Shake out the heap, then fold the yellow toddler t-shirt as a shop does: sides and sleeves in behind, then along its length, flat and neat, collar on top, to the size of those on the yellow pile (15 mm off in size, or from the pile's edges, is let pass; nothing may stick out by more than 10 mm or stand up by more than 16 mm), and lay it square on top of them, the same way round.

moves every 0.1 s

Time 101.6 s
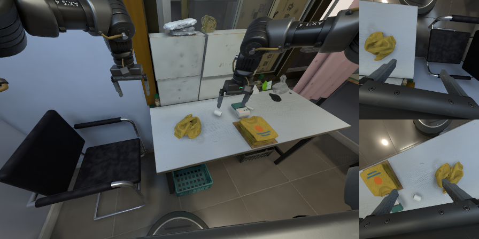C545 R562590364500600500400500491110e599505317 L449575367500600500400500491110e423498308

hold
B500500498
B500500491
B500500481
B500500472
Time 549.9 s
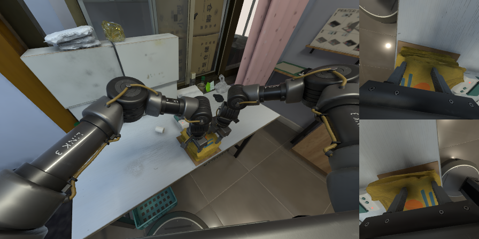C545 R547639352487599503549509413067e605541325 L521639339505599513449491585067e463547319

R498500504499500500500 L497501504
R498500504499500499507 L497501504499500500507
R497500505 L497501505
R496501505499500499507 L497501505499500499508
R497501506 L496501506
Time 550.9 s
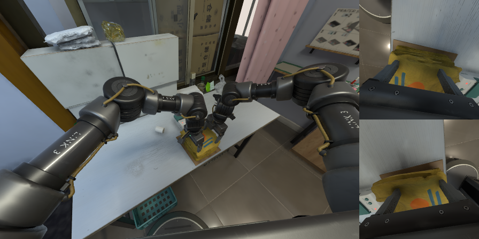C545 R545639357488599500549505413102e599541328 L518639343506599510449495586102e460547320

R498500503 L497501504
R499500502 L498501502500500500500
R499500502499500500500 L499501502
hold
hold
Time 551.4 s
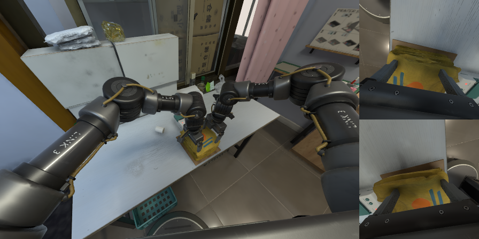C545 R544639358489599499549504413103e597541329 L518639344507599509449496586103e460547320

hold
hold
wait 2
R500501500 L499501501500500499500
R500501500499499499500 L499502501499500499500
R500502500498499499500 L499502501498500499500
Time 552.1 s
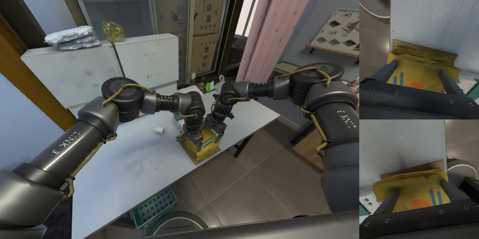C545 R544639358489599498549503413103e597541329 L518640344508599508449497586103e459548320

R499502500497499498500 L499502501498500499500
R499502500498499499500
R499501500499498500500
R499500500500497500500
R499500499500497500500
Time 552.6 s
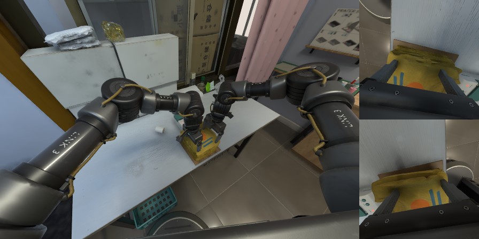C545 R544640358491599496552501415103e595541330 L518640344509599506449499586103e458548320

R498501499500497500500
R498501500500497500500
R498501500500497500500
R498500499500497500500
hold
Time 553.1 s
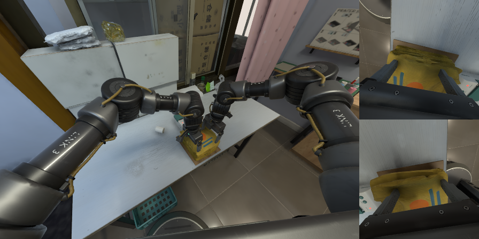C545 R543640357491599495556501417103e594541330 L518640344509599506449499586103e458548320

R499501500500498500500
R499501500 L499501500
hold
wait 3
R500501500499500500500
R500501500498500499500
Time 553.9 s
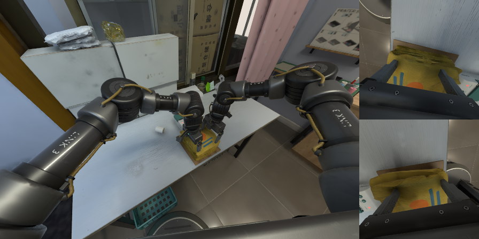C545 R543640357491599495557501418103e594541330 L518640344509599506449499586103e458548320

hold
R499502500498499498500
hold
R499502500499498499500
R499502499499497500500
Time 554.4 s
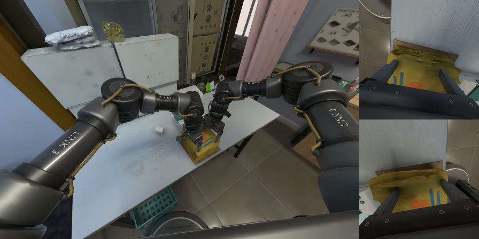C545 R543640357493600493558498418103e592541331 L518640344509599507449499586103e458548320

R499502499499497500500
R499502499499497500500
R498502499
R498502499499497500500
hold
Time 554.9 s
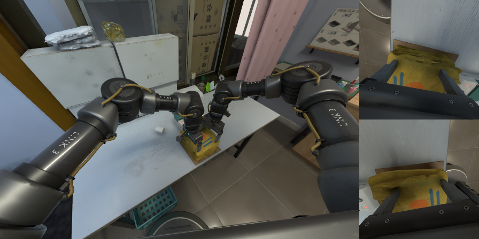C545 R543640357493599493561499421103e591540331 L518640344509599507449499586103e458548320

R499502499499498500500
R499502498499498499500
hold
hold
hold
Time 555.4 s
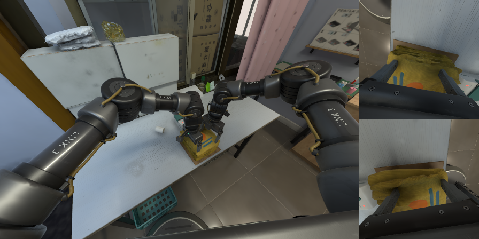C545 R542640357493600492562498422103e591540331 L518640344509599506449499586103e458548320

hold
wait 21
R500497500
R500492500e501490499
R501487500
R502484500
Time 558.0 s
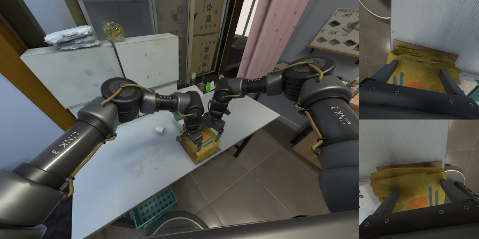C545 R543636357494599492563498422103e591537331 L518640344509599506449499586103e458548320

R502484501
R502487502500500500493
R503492505501501500500
R505497509501502499486
R506500513501503499500
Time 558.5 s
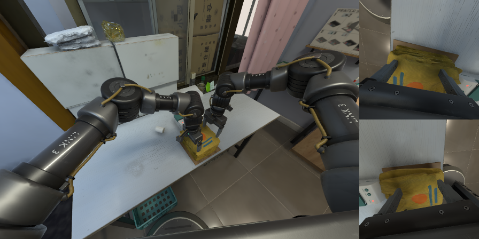C545 R544632359494600493561498421089e591534330 L518639344509599506449499586103e458548320

R507501517501504498492
R508500519502504498500
R509500521503504498491
R509501521503505498500
R509501521502505498493
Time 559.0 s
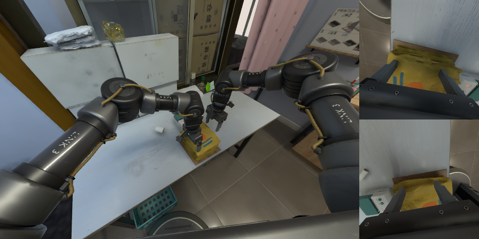C545 R549632369497600497555499416066e589535331 L518640344509599506449499586103e458548320

R508501520502504498500
R507500519502504498492
R505501515502504498500
R504501511502503498500
R502504506
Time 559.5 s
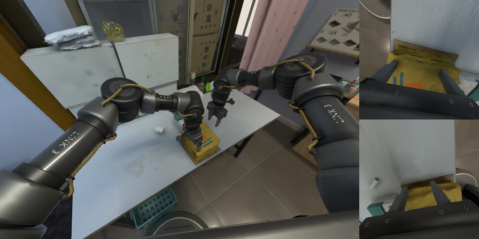C545 R552632377500600500550500413057e585536332 L518640344509599506449499586103e458548320

R501508502
R499512499
R499513499
R498512500
R499510500
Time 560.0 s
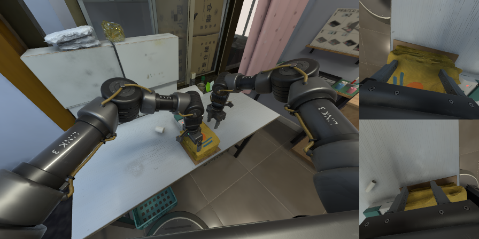C545 R551638377500600500550500413057e584540333 L518640344509599506449499586103e458548320

R499506500
hold
hold
hold
R498500499
R496500498
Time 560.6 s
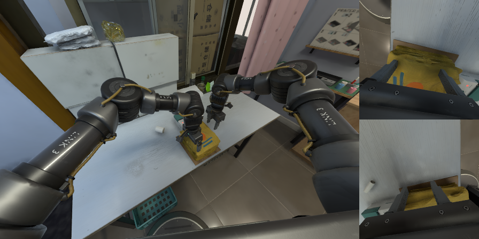C545 R551639376500600500550500413057e584541333 L518640344509599506449499586103e458548320

R494500497
R493501496
R492501495e497496500
R492501495
R493500496
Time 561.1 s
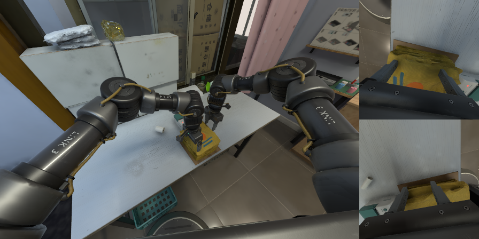C545 R547639374500600500550500413057e582539333 L518639344509599506449499586103e458547320

R494500497
R496502498
R497503498
R497503499
R497503499500500500497
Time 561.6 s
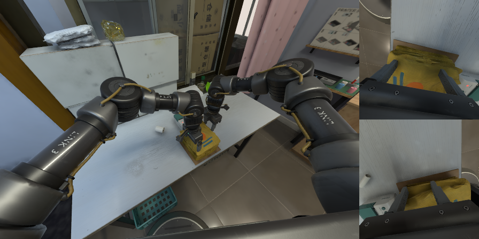C545 R545640373500600500550500413057e582540333 L518639344509599506449499586103e458547320

R498503499500500500490
R499503499
R500502500500500500509
R500501500
hold
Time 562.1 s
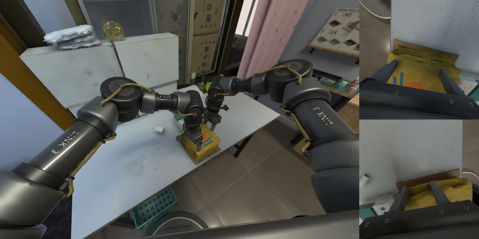C545 R545640373500600500550500413056e581541333 L518639344509599506449499586103e458547320

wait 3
R499500499
R498500499
R497500499
R497501498
R496501498
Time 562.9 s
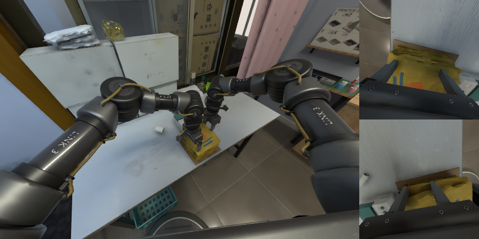C545 R544640372500600500550500413056e581541333 L518639344509599506449499586103e458547320

R496501498
R496500498
R497500498
R497500498
hold
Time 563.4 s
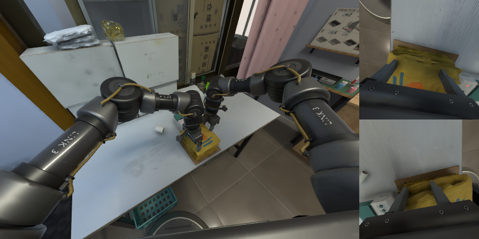C545 R542640371500600500550500413056e580541333 L518639344509599506449499586103e458547320

R498501500
hold
hold
R500500500
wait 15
R499501500500501500500
R498501499
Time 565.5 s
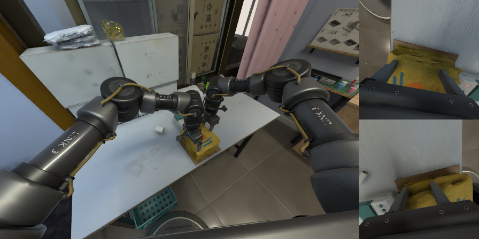C545 R542640371500600500549500413056e580541333 L518639344509599506449499586103e458547320

R498500498500501500500
R497500498500501500500
R497500498500502500500
R497501498
R498501498500501500500
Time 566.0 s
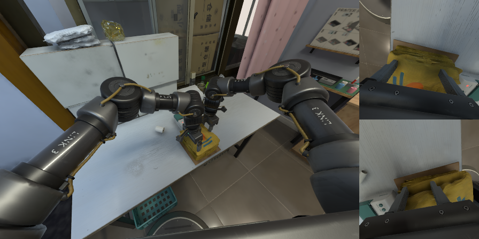C545 R541640370500600500547500412056e580541334 L518639344509599506449499586103e458547320

R499501499500501500500
R499500499
hold
hold
R500501500
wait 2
R500498500
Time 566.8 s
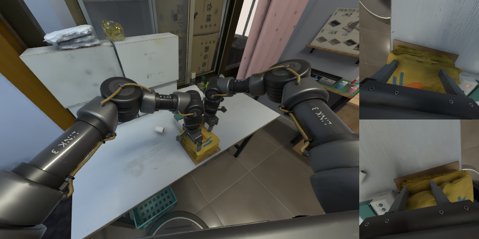C545 R541640370500600500546500411056e580541334 L518639344509599506449499586103e458547320

R500495500
R501493501
R502491502
R506490504499500501500
R510490506499499502500
